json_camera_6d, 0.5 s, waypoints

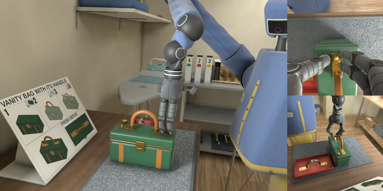R 91 110 853, -5 96 27, -32 24 -92, 19, tips 0 -21 176, 15 20 178, -15 20 178. Camera 496, 5 -96 -27
{"arm": {"position": [0.091, 0.110, 0.853], "rotation": [0.947, 0.126, -0.295, -0.317, 0.239, -0.918], "gripper": 0.019, "thumb": [0.000, -0.021, 0.176], "index": [0.015, 0.020, 0.178], "middle": [-0.015, 0.020, 0.178]}}

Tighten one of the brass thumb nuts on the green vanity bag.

{"arm": {"position": [0.089, 0.110, 0.852], "rotation": [0.843, -0.105, 0.528, 0.536, 0.243, -0.808], "gripper": 0.011, "thumb": [0.000, -0.018, 0.176], "index": [0.015, 0.016, 0.178], "middle": [-0.015, 0.016, 0.178]}}
